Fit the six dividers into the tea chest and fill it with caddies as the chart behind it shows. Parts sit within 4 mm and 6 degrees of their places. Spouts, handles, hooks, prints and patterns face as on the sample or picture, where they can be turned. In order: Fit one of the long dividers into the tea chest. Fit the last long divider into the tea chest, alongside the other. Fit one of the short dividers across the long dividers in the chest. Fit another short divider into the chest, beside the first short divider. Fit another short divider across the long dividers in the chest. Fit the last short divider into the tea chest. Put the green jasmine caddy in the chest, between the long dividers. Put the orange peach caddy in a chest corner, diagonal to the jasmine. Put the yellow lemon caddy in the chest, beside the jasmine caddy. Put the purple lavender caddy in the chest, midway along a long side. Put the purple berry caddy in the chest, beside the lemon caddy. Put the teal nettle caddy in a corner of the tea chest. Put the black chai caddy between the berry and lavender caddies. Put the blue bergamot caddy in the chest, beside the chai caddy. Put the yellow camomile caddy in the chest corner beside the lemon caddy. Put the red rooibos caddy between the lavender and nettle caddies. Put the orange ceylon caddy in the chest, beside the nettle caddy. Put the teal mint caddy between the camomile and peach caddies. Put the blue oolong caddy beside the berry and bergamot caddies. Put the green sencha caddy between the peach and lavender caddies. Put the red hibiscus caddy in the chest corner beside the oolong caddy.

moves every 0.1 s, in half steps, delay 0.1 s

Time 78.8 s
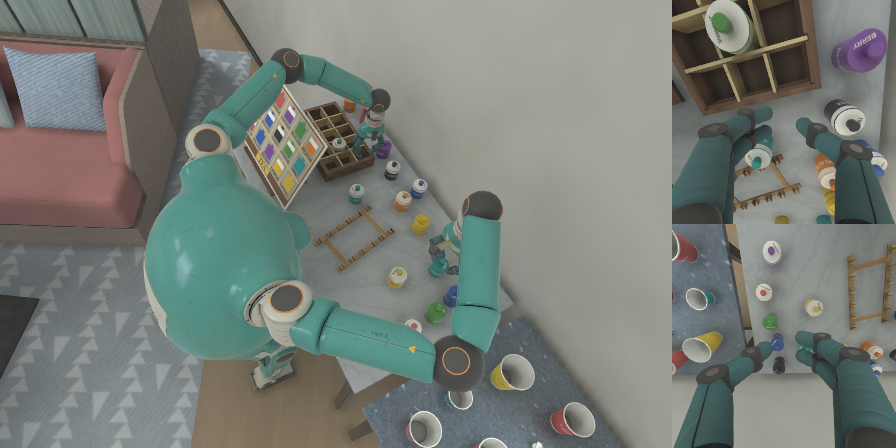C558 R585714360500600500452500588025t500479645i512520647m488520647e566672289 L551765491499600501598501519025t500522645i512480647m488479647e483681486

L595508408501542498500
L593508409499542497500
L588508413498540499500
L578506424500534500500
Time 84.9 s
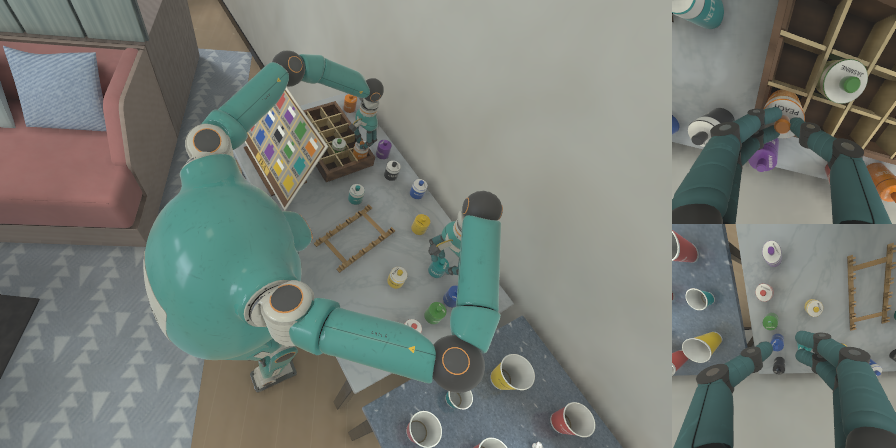C558 R585714360500600500452500588025t500479645i512520647m488520647e566672289 L549771506501600497433503574008t500514645i512490647m488488646e482683487

L500516500500500500500t500501500i500499500m500499500
L500508500t500502500i500498500m500498500
Lt500504500i500497500m500497500
Lt500505500i500496500m500496500
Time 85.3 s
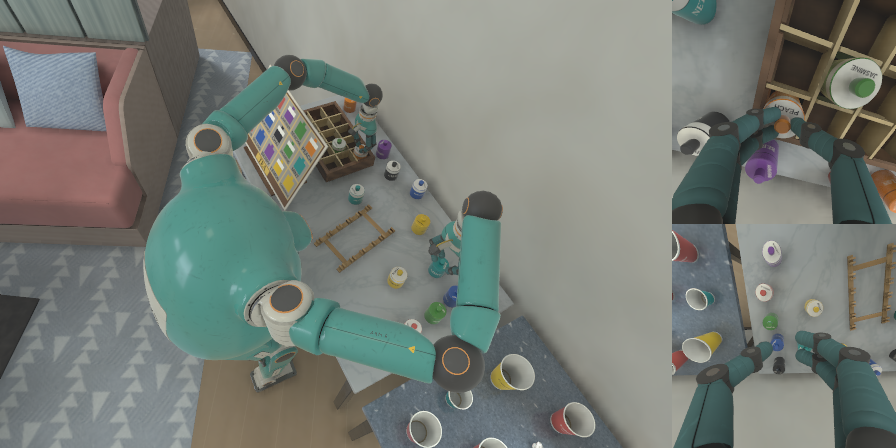C558 R585714360500600500452500588025t500479645i512520647m488520647e566672289 L549775506501600497433503574010t500515645i512488647m488487646e483685487

Lt500508501i500490500m500492500
Lt500509501i500489500m500492500
Lt500509501i500490500m500492500
R501500489 L497492501t500508501i500493500m500494500
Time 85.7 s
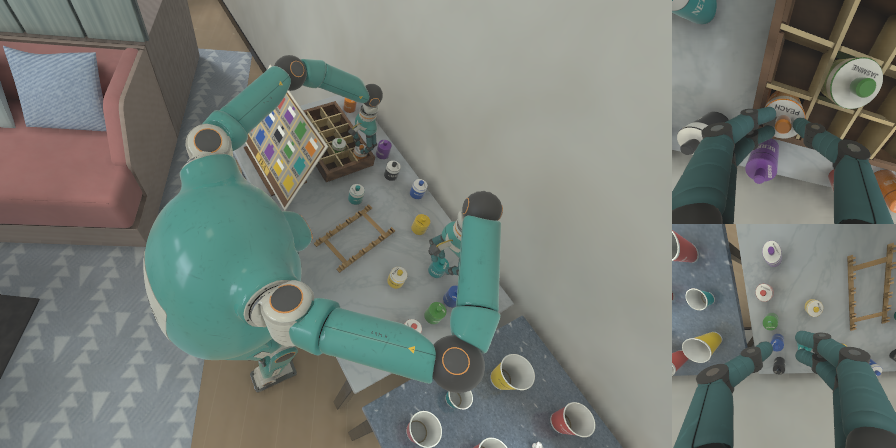C558 R585714360500600500452500588025t500479645i512520647m488520647e566672289 L549775506501600497433503574018t500519645i512483646m488483646e483685487

R504500468 L497470501t500504501
R509498437 L503450490500502500500t500496500i500503500m500503500
R513498405 L507442470500508500500t500490498i500508499m500508499
R515500385 L513454439500518500500t500499500i500501500m500500501
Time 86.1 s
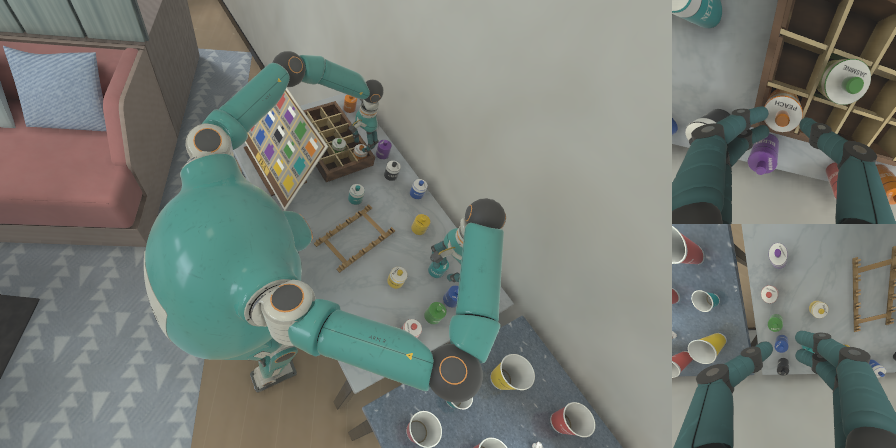C558 R586714353500600500452500588025t500479645i512520647m488520647e564672283 L549769506501600497433503574032t500525646i512475646m488476646e482681487

R516502379 L518474408500530500500t500496499i500503500m500503500
R516500379 L524492385500544500500t500502501i500500501m500499501
R518500378 L526500380502556501500
R518500378501500503500 L527502378502566501500e540486465
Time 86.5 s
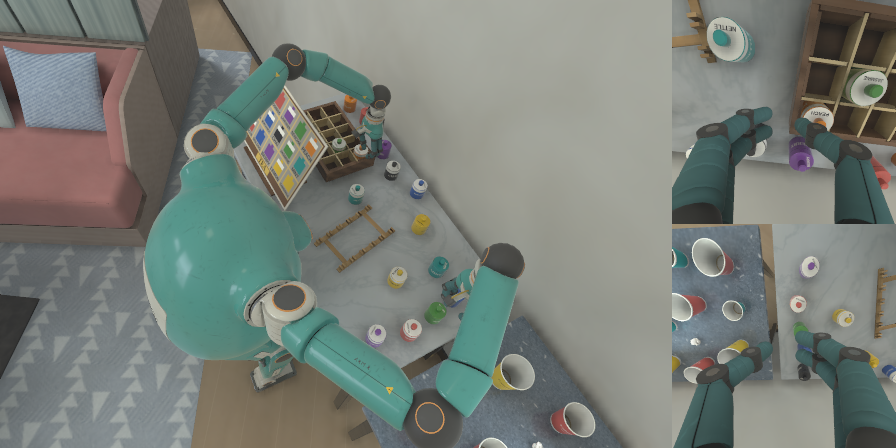C558 R590714328501600500452500588025t500479645i512520647m488520647e551672265 L552763488501600497451503587023t500520645i512480646m488480646e483674484

R516500379 L526504377499572502500e542492461
R515500381 L525504379499574502500e543498459
R515500388 L526504380500574500500
R513502409 L526506377500574500500
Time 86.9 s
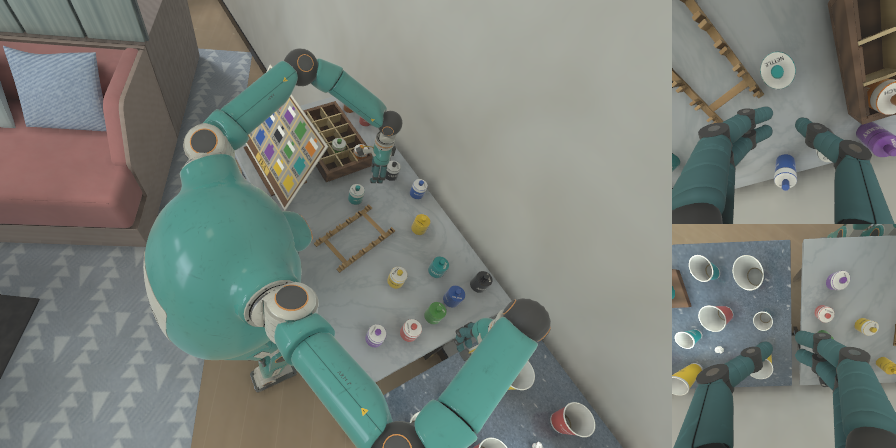C558 R593714301499600501452499588025t500479645i512520647m488520647e537670254 L558763461499600498500502600024t500521645i512480647m488480647e492672476

R508500434 L526506377500576500500
R506500460 L526504380498576499500
L526504380498574499500
R501500498 L526506380501574498500
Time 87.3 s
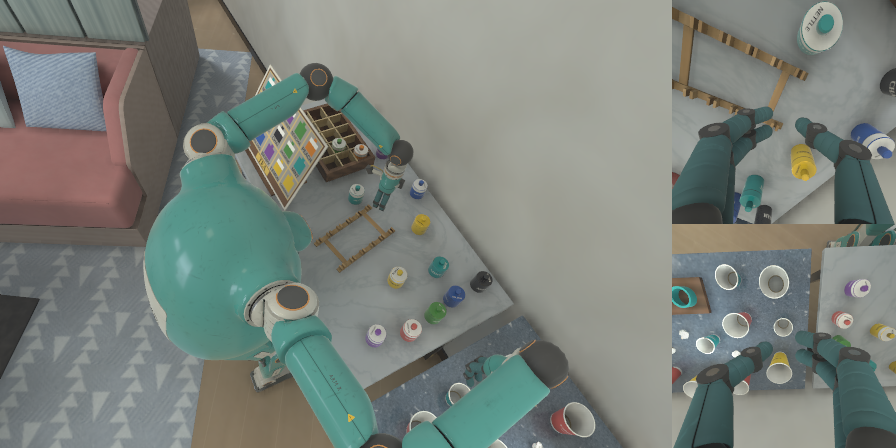C558 R596714286500600501452499588025t500479645i512520647m488520647e531669250 L563765435499600499554501584024t500521645i512480647m488480647e502675465

L527506378501574498500
L527504378500572500500
L527504378500570500500
L524506384498562499500
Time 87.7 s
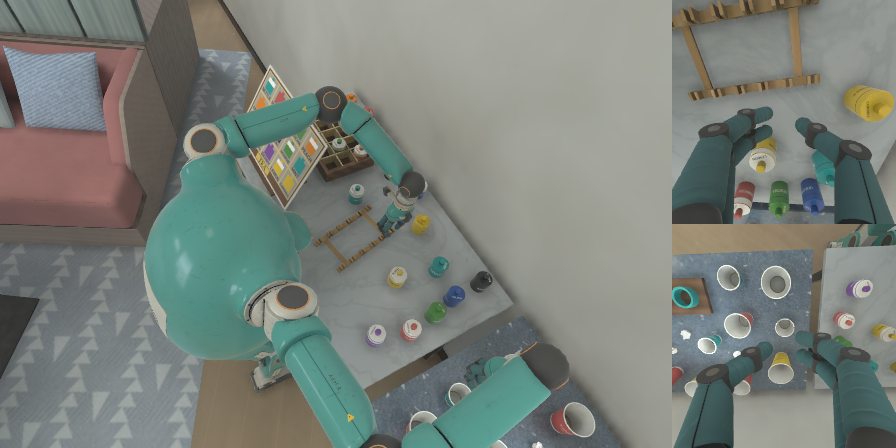C558 R596714286500600500452500588025t500479645i512520647m488520647e531669250 L568765412499600500587501550024t500521645i512480647m488480647e512680449

L522508389499552497500
L520510408499538497500
L516512433500524500500
L508512464500512500500
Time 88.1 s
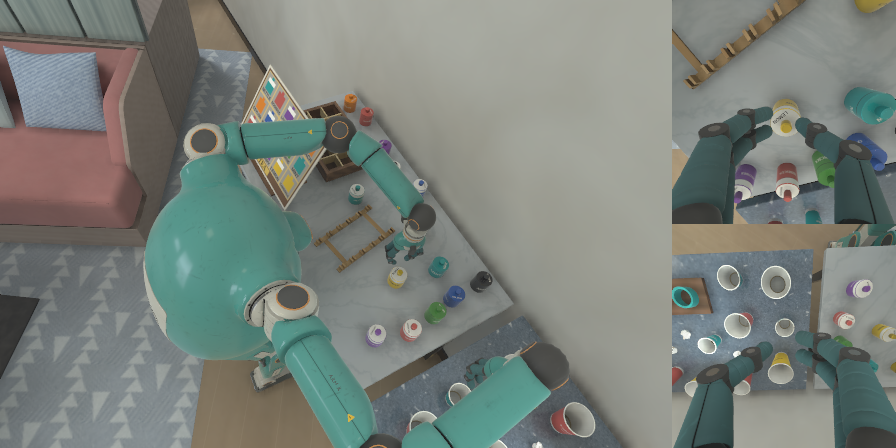C558 R596714286500600500452500588025t500479645i512520647m488520647e531669250 L574767385500600500600500506024t500521645i512480647m488480647e518687430

L503506486
hold
hold
hold
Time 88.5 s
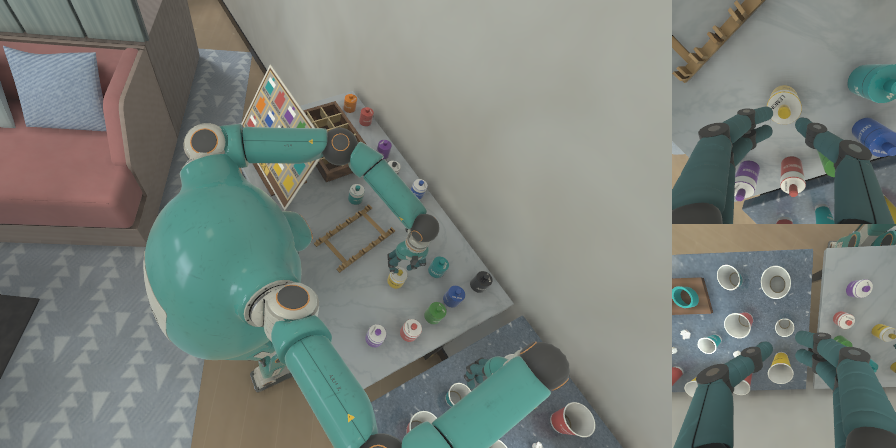C558 R596714286500600500452500588025t500479645i512520647m488520647e531669250 L575769381500600500600500501024t500521645i512480647m488480647e518689425

L503512499
L505524498
L504534497500502500500
L503536499t500496500i500505500m500505500
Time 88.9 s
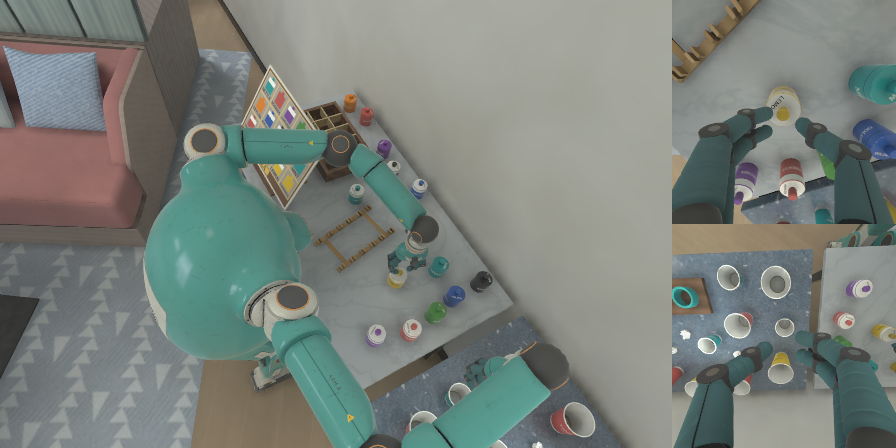C558 R596714286500600500452500588025t500479645i512520647m488520647e531669250 L575770381500600500600500501024t500521645i512480647m488480647e518691424

L502528501t500495500i500506500m500506500
L500518500t500495500i500506500
L500508500t500495500i500506500m500506500
L500504500t500495500i500506500m500506500
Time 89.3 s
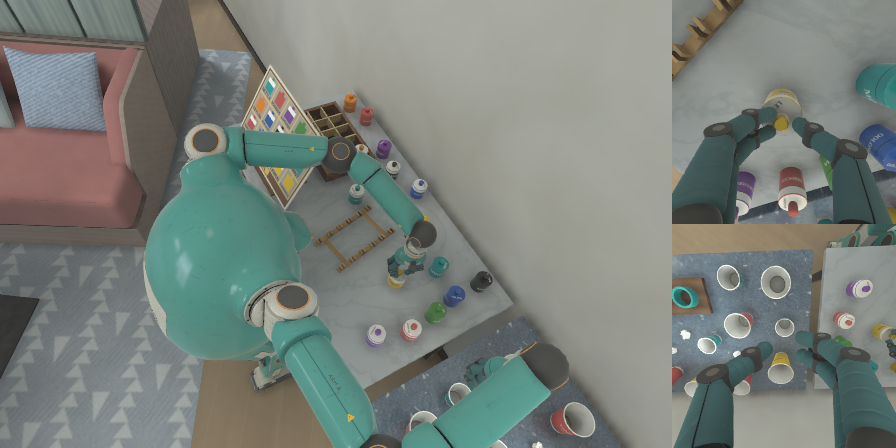C558 R596714286500600500452500588025t500479645i512520647m488520647e531669250 L576777381500600500600500500016t500517645i512485647m488484647e518695423

Lt500495500i500506500m500506500
Lt500499499i500502499m500502499
Lt500495498i500504498m500504498
Lt500491495i500507496m500507496
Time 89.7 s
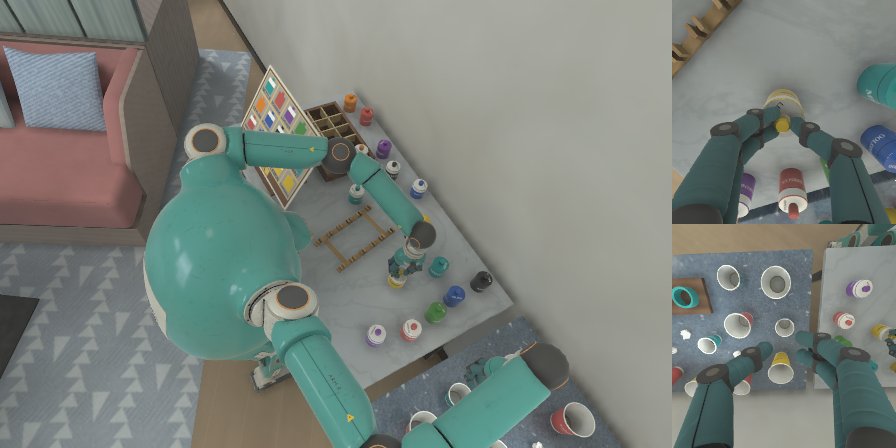C558 R596714286500600500452500588025t500479645i512520647m488520647e531669250 L576777381500600500600500500010t500515646i512488648m488488648e518695423

L500496500t500489495i500509496m500508496
L498480504
L493462512500498500500t500490496m500508497
L481454540500494500500e493448551
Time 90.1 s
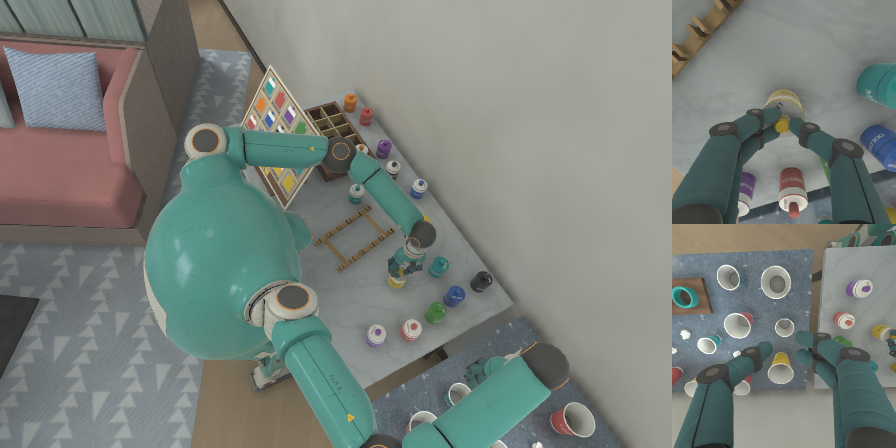C558 R596715286500600500452500588025t500479645i512520647m488520647e531669250 L575777381500600500600500500008t500514645i512489647m488489646e519694423

L466456570500490500500e485438583
L456462597499484502500e474440602
L451470608499480502500
L451470612499474502500
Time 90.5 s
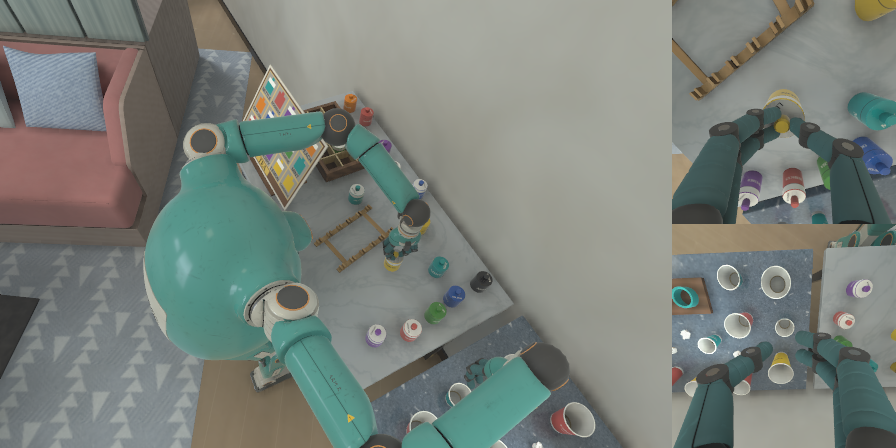C558 R596714286500600500452500588025t500479645i512520647m488520647e531669250 L569767394500600500600500507008t500513645i512489647m488489646e515682439

L452472610499470502500
L452472610499466502500
L452472610501466503500
L452474610501466503500
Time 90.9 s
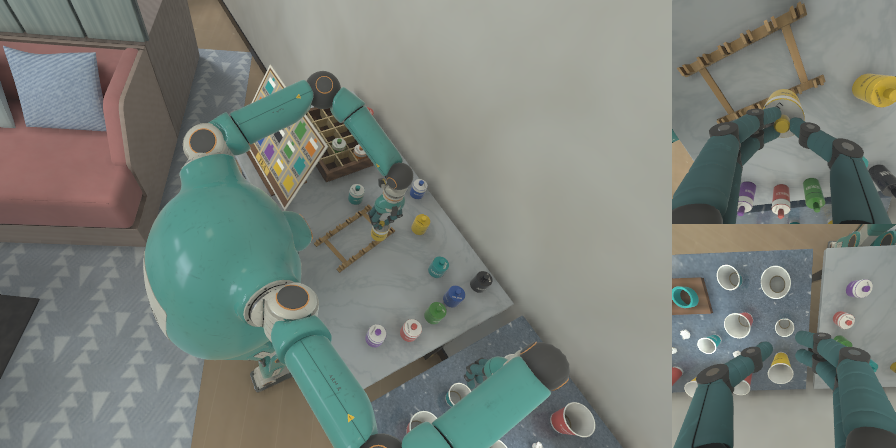C558 R596714286500600500452500588025t500479645i512520647m488520647e531669250 L559761418500600499596500529007t500513645i512489647m488489646e504673461

L451476612499466502500
L452480610499466502500
L451484612501466503500e426480557
L451488612501466503500e427484551
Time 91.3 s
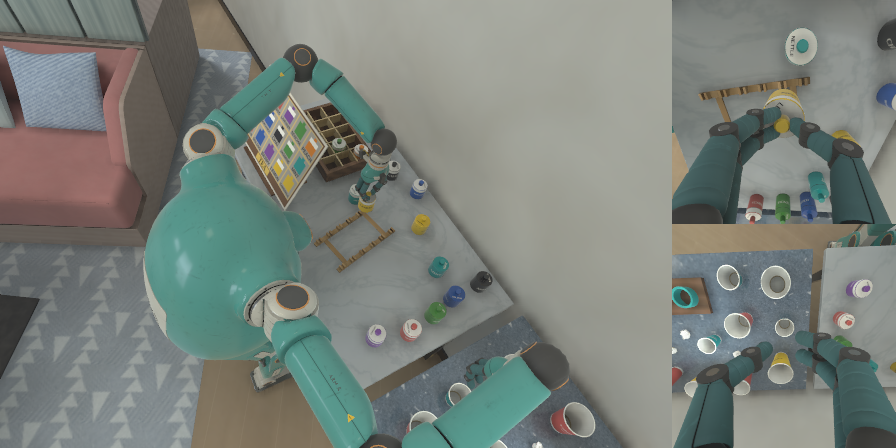C558 R596714286500600500452500588025t500479645i512520647m488520647e531669250 L549756442500600499586501552007t500513645i512489647m488489646e489668477

L451488612499466502500e423490549
L447492610499466502500e423498545
L445492609500466500500e423498538
L444494608502466501500
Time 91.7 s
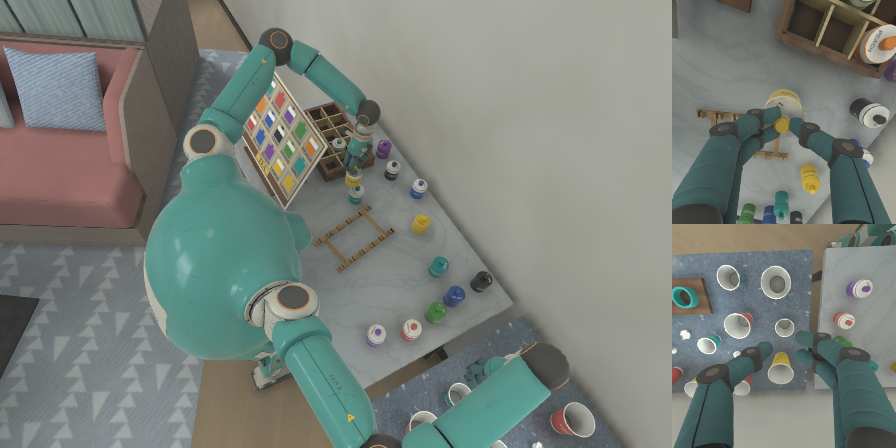C558 R596715286500600500452500588025t500479645i512520647m488520647e531670250 L538753466499600498570502572007t500513645i512489647m488489646e472666488

L441496609501466503500
L439496608499468502500
L440496602500472500500
L444498590500478500500
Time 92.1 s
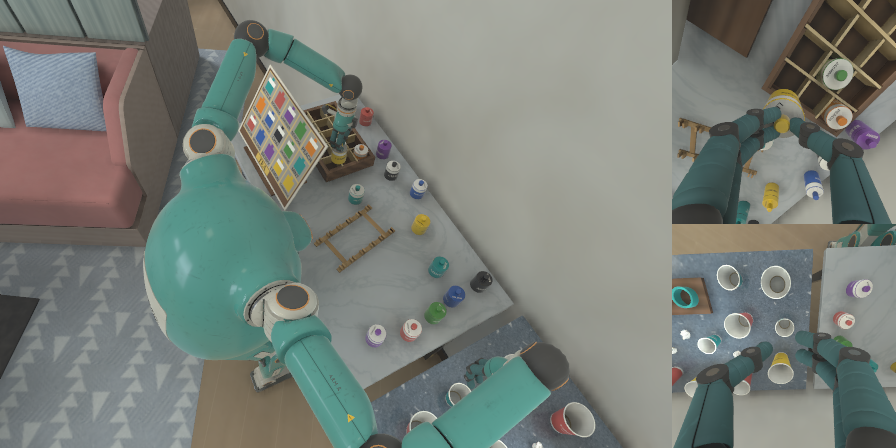C558 R596715286500600500452500588025t500479645i512520647m488520647e531669250 L525752490499600497550503587007t500513645i512489647m488489646e456667494

L455504571500482500500
L472516544502488501500
L485528519502494501500
L496526507e506504501
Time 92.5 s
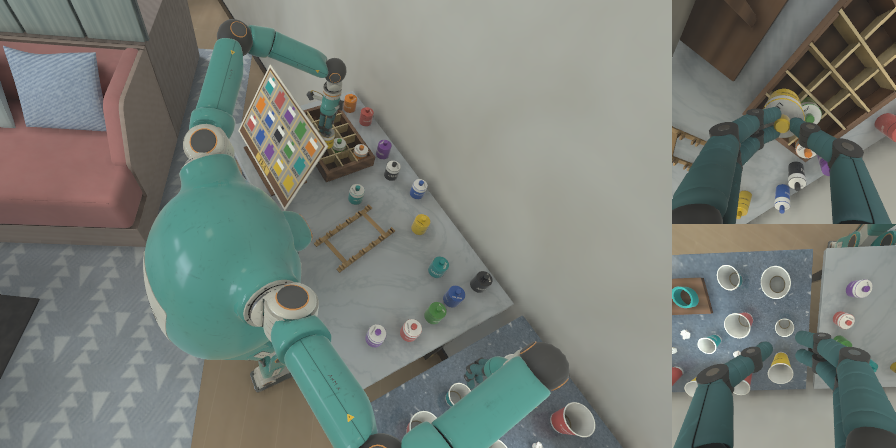C558 R596714286500600500452500588025t500479645i512520647m488520647e531669250 L515754505499600497537503593007t500513645i512489647m488489646e446669497

L499518502500498500500e507500499
L501510498
L501502498
hold
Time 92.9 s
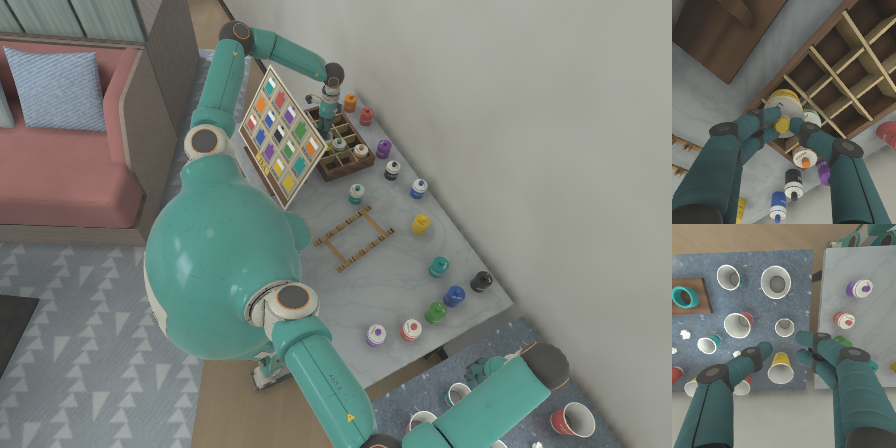C558 R596714286500600500452500588025t500479645i512520647m488520647e531669250 L515758506499600497536503593007t500513645i512489647m488489646e447670497

hold
L502508501502502501500
L503518504501504503500
L503528504
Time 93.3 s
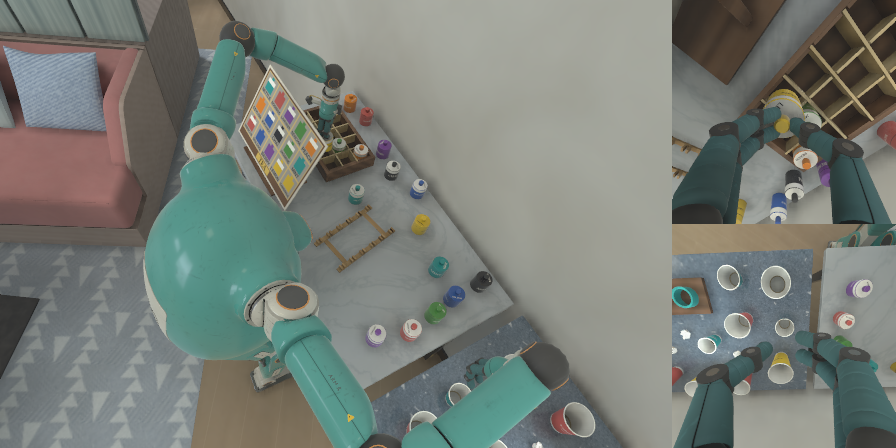C558 R596714286500600500452500588025t500479645i512520647m488520647e531669250 L515759506499600498537502593007t500513645i512489647m488489646e447670497

L502534501500502500500
L500540500
L498544499
L500542500
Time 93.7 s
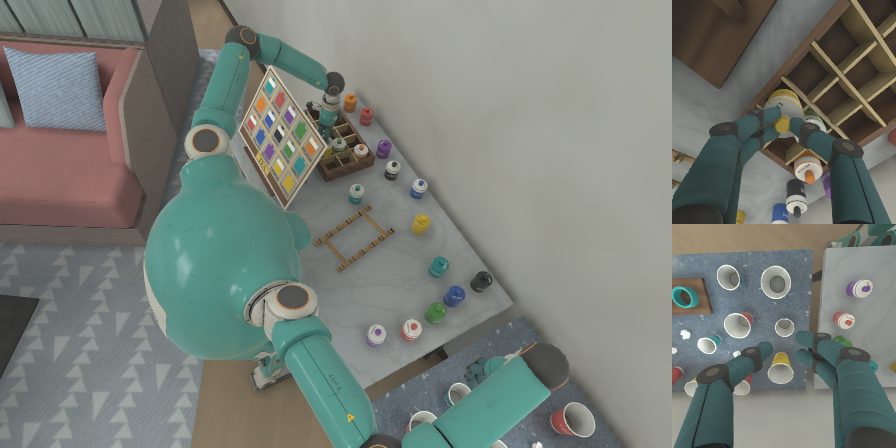C558 R596714286500600500452500588025t500479645i512520647m488520647e531669250 L515767506498600498538503592007t500513645i512489647m488489646e450673498

L500540500t500492497i500506498m500506498
L500530500t500497499i500502499m500502499
L500518500t500501500i500499500m500499500
Lt500502500i500498500m500498500
